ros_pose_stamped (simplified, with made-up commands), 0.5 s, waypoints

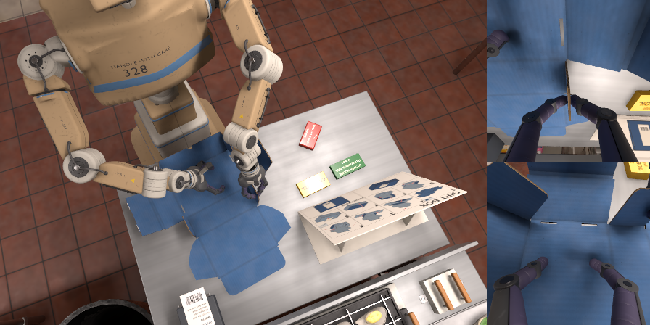R 423 20 838, 1 59 -81, 100 0 1, 65, tips 0 -41 146, 0 41 147. L 551 110 873, 34 0 -94, -1 100 0, 0, tips 0 8 147, 0 -9 147. Base. Camera 777 -82 2081, -27 16 -95, 48 88 1
right_pose: {position: {x: 0.4229, y: 0.0202, z: 0.8381}, orientation: {x: -0.673, y: -0.671, z: -0.222, w: 0.216}}
right_gripper: {position: 0.0652}
right_thumb: {thumb_x: 0.0000, thumb_y: -0.0410, thumb_z: 0.1460}
right_index: {index_x: 0.0000, index_y: 0.0408, index_z: 0.1467}
left_pose: {position: {x: 0.5506, y: 0.1096, z: 0.8728}, orientation: {x: -0.003, y: 0.985, z: 0.001, w: 0.171}}
left_gripper: {position: 0.0004}
left_thumb: {thumb_x: 0.0000, thumb_y: 0.0081, thumb_z: 0.1468}
left_index: {index_x: 0.0000, index_y: -0.0089, index_z: 0.1471}
base: {forward: 0.0000, left: 0.0000, turn_left: 0.000}

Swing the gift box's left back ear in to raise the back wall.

right_pose: {position: {x: 0.4200, y: 0.0177, z: 0.8264}, orientation: {x: -0.674, y: -0.675, z: -0.213, w: 0.213}}
right_gripper: {position: 0.0680}
right_thumb: {thumb_x: 0.0000, thumb_y: -0.0423, thumb_z: 0.1463}
right_index: {index_x: 0.0000, index_y: 0.0418, index_z: 0.1477}
left_pose: {position: {x: 0.5288, y: 0.1079, z: 0.8869}, orientation: {x: -0.003, y: 0.985, z: 0.001, w: 0.171}}
left_gripper: {position: 0.0000}
left_thumb: {thumb_x: 0.0000, thumb_y: -0.0157, thumb_z: 0.1329}
left_index: {index_x: 0.0000, index_y: 0.0242, index_z: 0.1257}
base: {forward: 0.0000, left: -0.0001, turn_left: 0.000}
